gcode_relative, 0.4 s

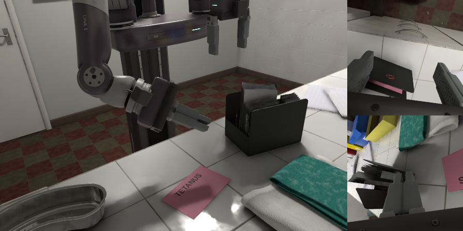R 571 -242 1078, 56 70 -44, 28 -66 -70, 5. L 414 -24 1173, 0 0 -100, 0 100 0, 94. Camera 933 -531 1332, -76 47 -45, 55 83 -6

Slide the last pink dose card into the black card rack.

T1 G91 G1 X17.5 Y-38.2 Z-14.8 A13.0 B15.2 C-19.4 S7.3
